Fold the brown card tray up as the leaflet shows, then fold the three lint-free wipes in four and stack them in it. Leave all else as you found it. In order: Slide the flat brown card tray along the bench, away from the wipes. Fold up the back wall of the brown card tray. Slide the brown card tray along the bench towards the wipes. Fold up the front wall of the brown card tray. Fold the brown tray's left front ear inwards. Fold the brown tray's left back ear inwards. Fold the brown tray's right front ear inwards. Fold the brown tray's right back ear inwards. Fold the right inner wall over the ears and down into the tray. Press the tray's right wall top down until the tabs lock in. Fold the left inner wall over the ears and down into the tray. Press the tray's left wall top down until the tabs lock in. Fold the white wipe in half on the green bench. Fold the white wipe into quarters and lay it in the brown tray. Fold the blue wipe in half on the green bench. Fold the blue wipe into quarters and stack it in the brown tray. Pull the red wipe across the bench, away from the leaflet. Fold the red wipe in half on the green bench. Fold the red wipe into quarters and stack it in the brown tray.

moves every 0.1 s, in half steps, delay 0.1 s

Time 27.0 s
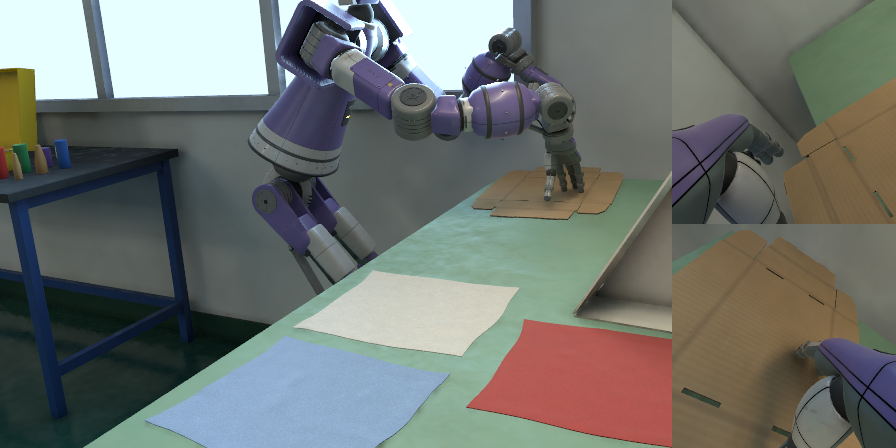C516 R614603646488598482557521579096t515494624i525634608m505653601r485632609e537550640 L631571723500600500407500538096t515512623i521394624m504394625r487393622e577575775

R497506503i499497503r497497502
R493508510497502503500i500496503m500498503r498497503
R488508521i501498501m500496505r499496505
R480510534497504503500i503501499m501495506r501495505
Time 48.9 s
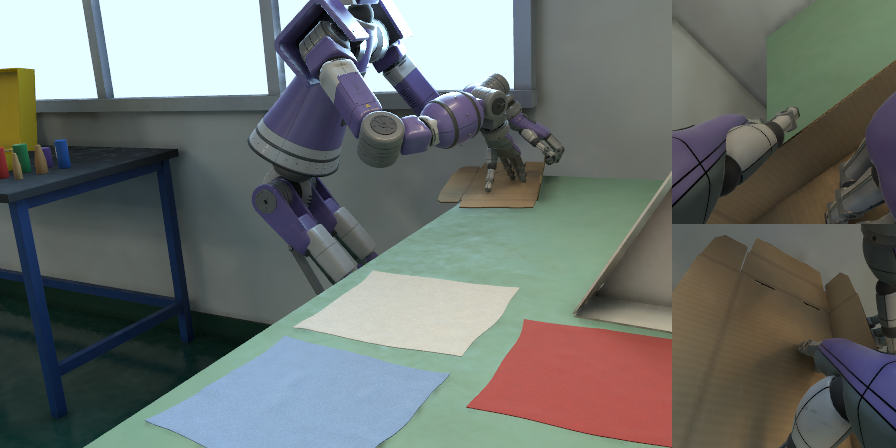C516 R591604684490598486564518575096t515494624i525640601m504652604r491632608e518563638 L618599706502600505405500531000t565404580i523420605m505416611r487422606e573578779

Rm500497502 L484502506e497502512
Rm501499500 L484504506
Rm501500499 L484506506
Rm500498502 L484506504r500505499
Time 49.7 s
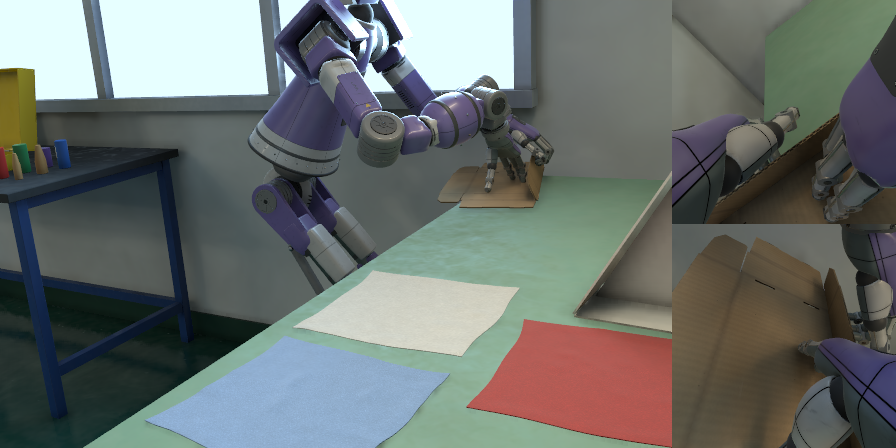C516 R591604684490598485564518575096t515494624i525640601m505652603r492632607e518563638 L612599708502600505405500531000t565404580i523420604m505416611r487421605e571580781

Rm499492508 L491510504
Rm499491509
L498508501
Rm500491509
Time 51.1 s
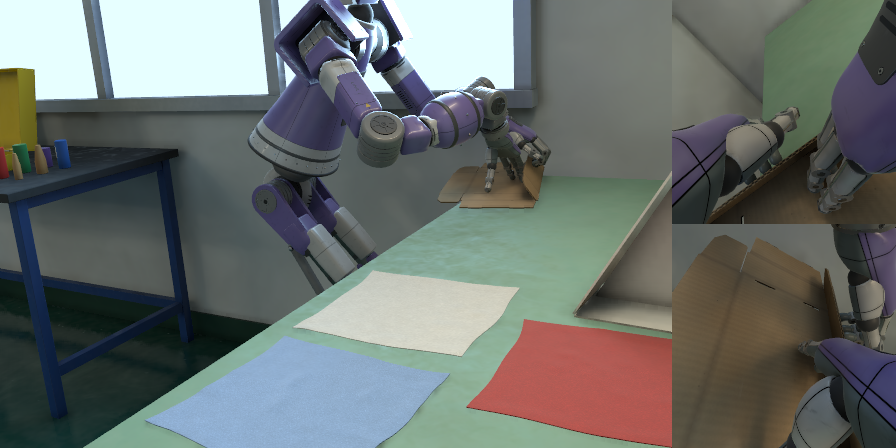C516 R591604684490598485564518575096t515494624i525640601m504652604r491632607e518563638 L611600709502600505405500531000t565404580i523420604m505416611r487423606e570580782

Rm501498502 L526496495r500504499
Rm501503495 L529498494r500503499
Rm501504494 L531502492r500501499
Rm501504494 L529506492
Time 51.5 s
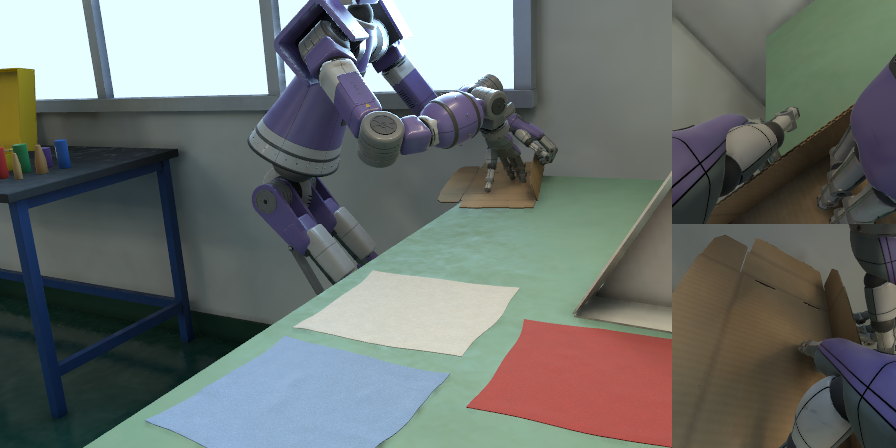C516 R591604684490598485564518575096t515494624i525640601m505653602r491633607e518563638 L616599707501600505405500530000t565404580i523420604m505416611r487425605e573578779

Rm500499501 L524506494r500499500
Rm499496505 L520508495
Rm499495506 L513506497r500498501
hold
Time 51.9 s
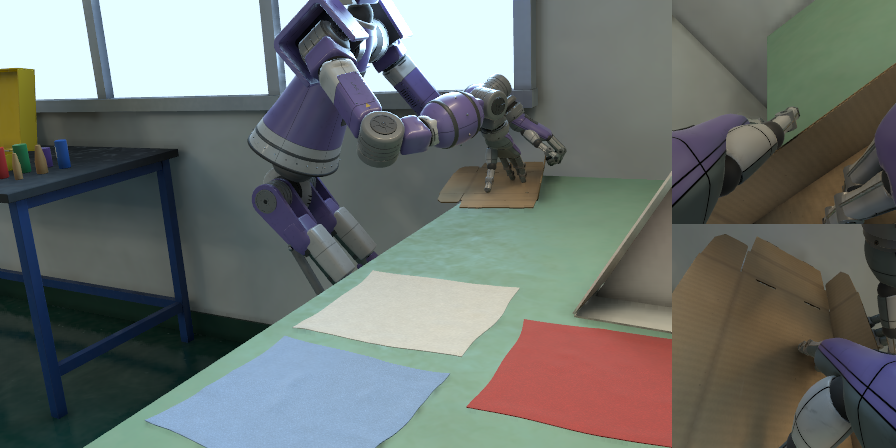C516 R591604684490598485564518575096t515494624i525640601m505654601r491633607e518563638 L620600706501600505405500530000t565404580i523420604m505416611r487424605e574578778

Rm499495506 Lr500498501
Rm499493508
Rm499492509
Rm499490510
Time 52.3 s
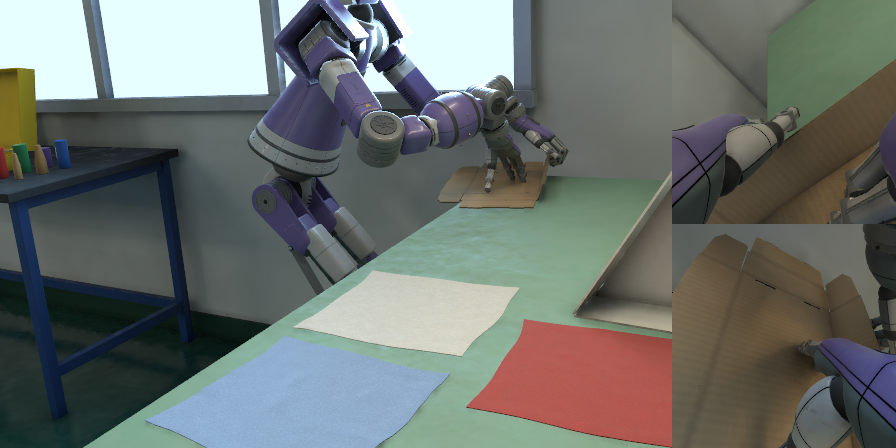C516 R591604684490598485564518575096t515494624i525640601m504653603r491633607e518563638 L621600706501600505405500530000t565404580i523420604m505416611r487422606e574578778

R497516497
R497510497492500514500m499493507 Lr500500499
R499504498489500516500m499495505
R499498498489498518500m500497503
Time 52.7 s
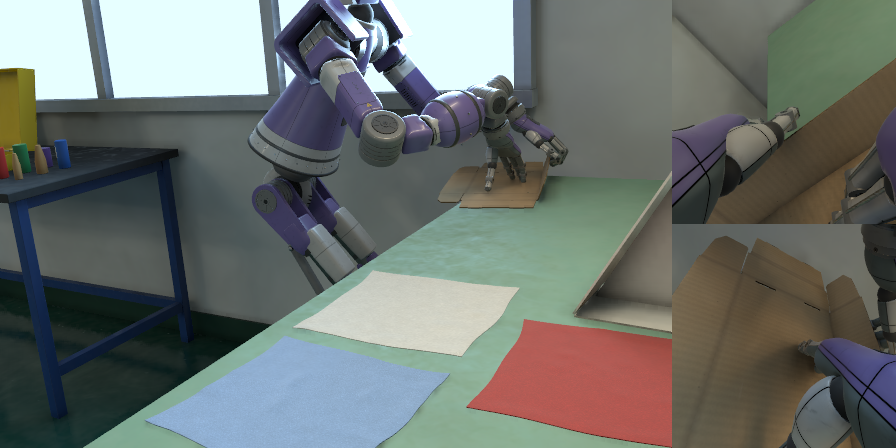C516 R591604684488598485563519575096t515494624i525640601m504652604r490632608e518562638 L621600706501600505405500530000t565404580i523420604m505416611r487421606e574578778

R495496495489492516500m501499501
R489496487492484512500m502500499
R483496479493478509500m504500499
R480496474496474507500m505499500
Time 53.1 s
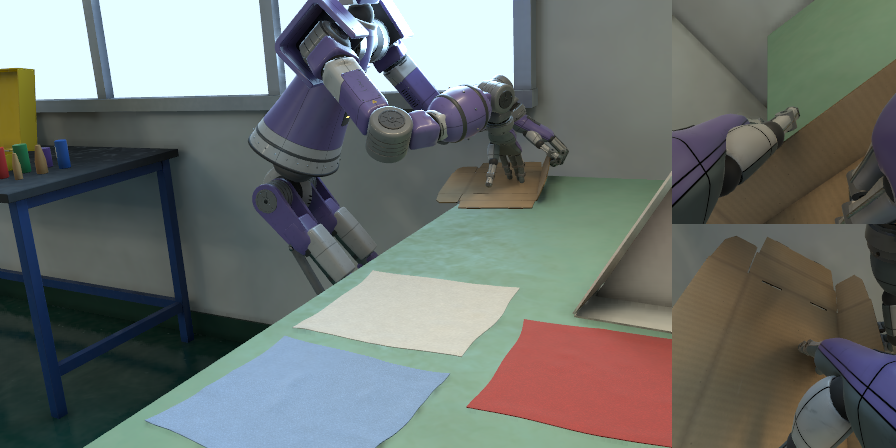C516 R590602682484597480555526579096t515494624i525640601m504652603r488631608e522561638 L621600706501600505405500530000t565404580i523420604m505416611r487422605e574578778

R480496474498474506500m503497503
R484500483499478504500m500497503
R490506493499484502500m498499502
R494514498499488502500m496500501
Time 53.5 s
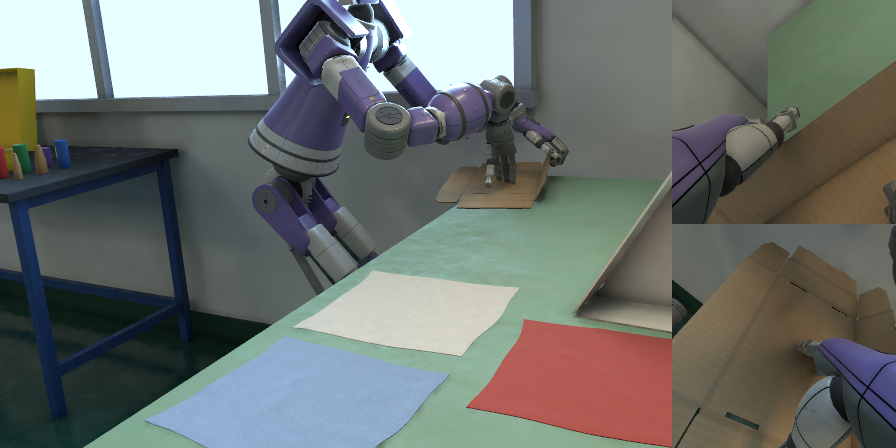C516 R586601678486596476541528587096t515494624i525640601m506651604r488630610e521558636 L621600706501600505405500530000t565404580i523420604m505416611r487422605e574578778

R494518500m495499502
R493518502497496503500
hold
Rm500497503
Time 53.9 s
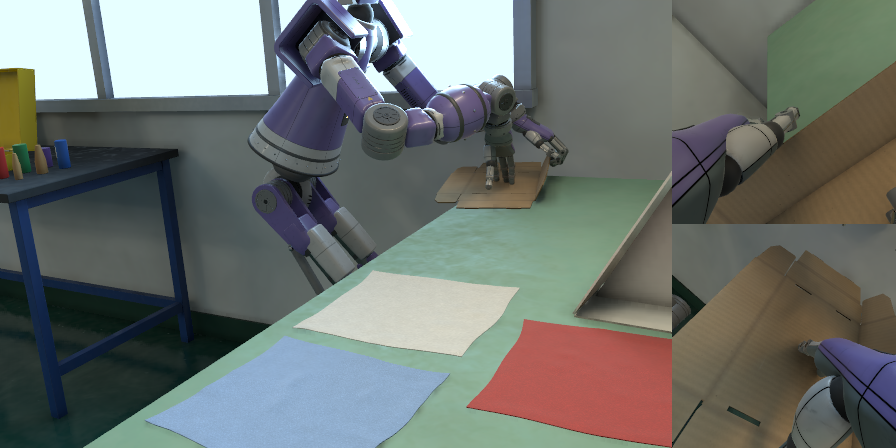C516 R586602678489597477538525589096t515494624i525640601m502652604r485630609e520558635 L621600706501600505405500530000t565404580i523420604m505416611r487421605e574578778

Rm502498502 Lr500500501
Rm504499500
Rm505500499
Rm505500499
R495516503m504499501
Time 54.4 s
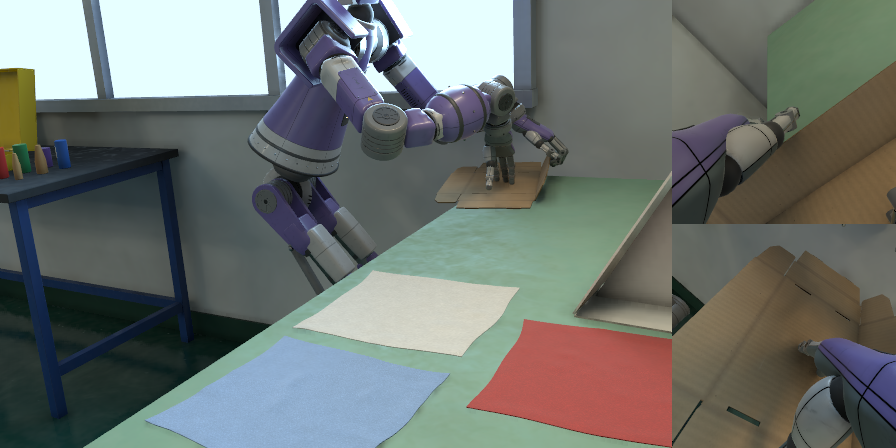C516 R586602678489597478538525589096t515494624i525640601m505651604r486630609e519558635 L621600706501600505405500530000t565404580i523420604m505416611r487421606e574578778

Rm501498503
Rm497497504
Rm494496505
Rm492496505
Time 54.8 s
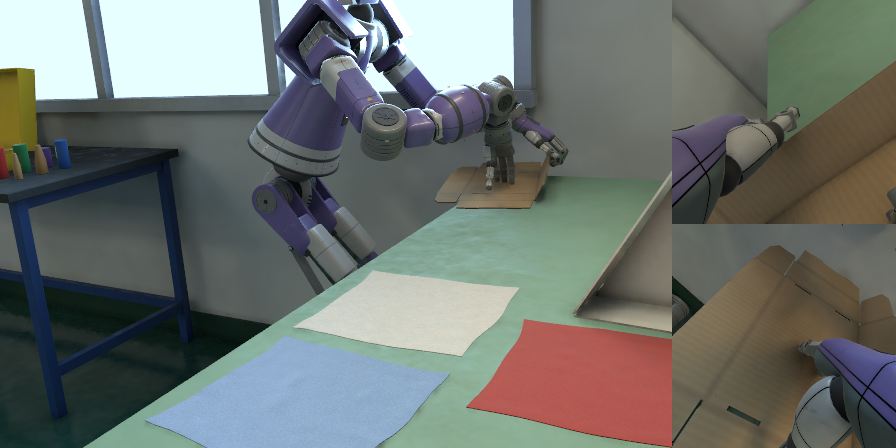C516 R586602678489597478538525589096t515494624i525640601m507651604r486630609e519559635 L621600706501600505405500530000t565404580i523420604m505416611r487421606e574578778

Rm491495505
Rm491497502
Rm491503495
R498516499m493504494
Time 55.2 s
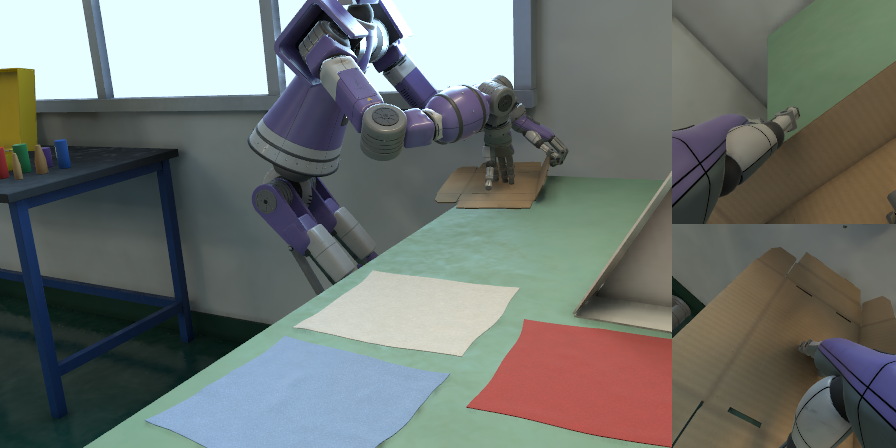C516 R586602678489597478538524589096t515494624i525640601m503651605r485630609e519559635 L621600706501600505405500530000t565404580i523420604m505416611r487421606e574578778

Rm499503495
Rm506499501
Rm507497504
Rm505497504
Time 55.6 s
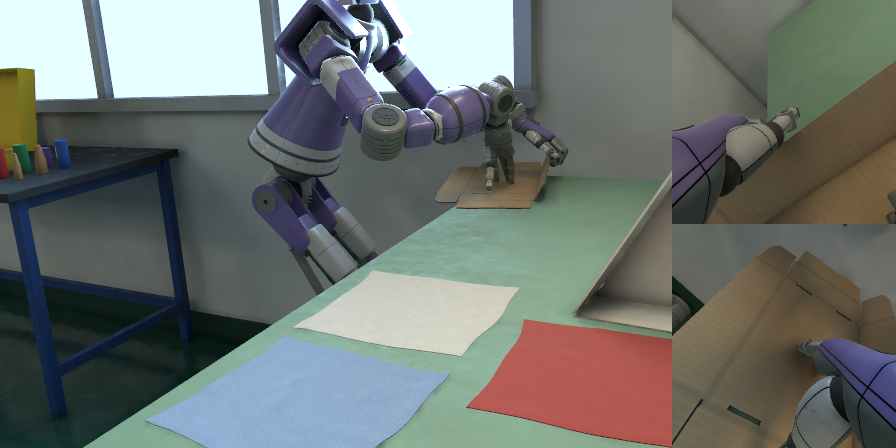C516 R586602678489597478538525589096t515494624i525640601m499654600r486631608e519559635 L621600706501600505405500530000t565404580i523420604m505416611r487421606e574578778

Rm502498503
Rm503497504
Rm504495506
Rm505494507 L501500498
Rm505493507 L499496498500502500500
L495494496500504500500
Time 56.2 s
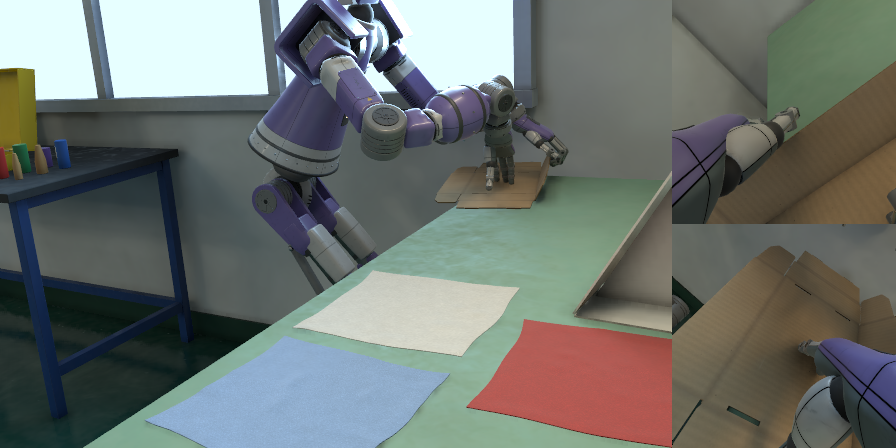C516 R586602678489597478538524589096t515494624i525640601m504652604r487631609e519559635 L621600706501600505405500530000t565404580i523420604m505416611r487421606e574578778

Rm504497503 L492492498500504500500
Rm503498501 L487492501500504500500r500501499
Rm502499500 L484492504
Rm502500499 L482494505
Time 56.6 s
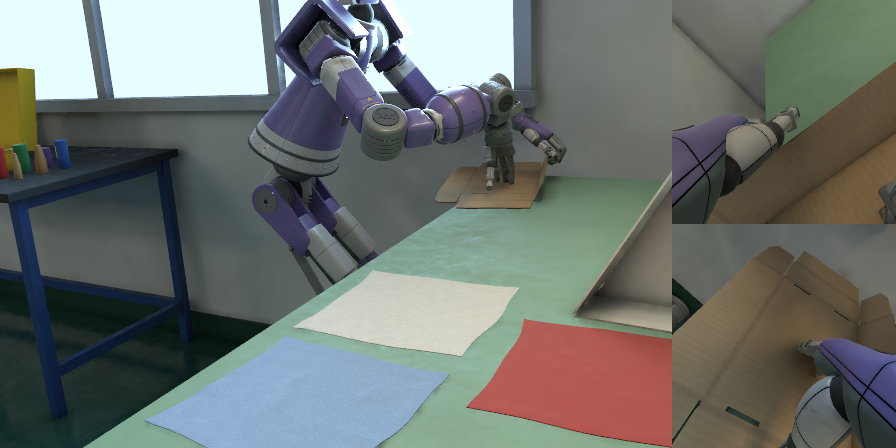C516 R586602678489597478538524589096t515494624i525640601m505652604r487631609e519559635 L619598706501600505405500532000t565404580i523420604m505416611r487421606e574578778

Rm500498501 L481498507
Rm499497503 L479500507i500500501r500502499
Rm498496505 L479500507
Rm497496506 L479502507e497502510
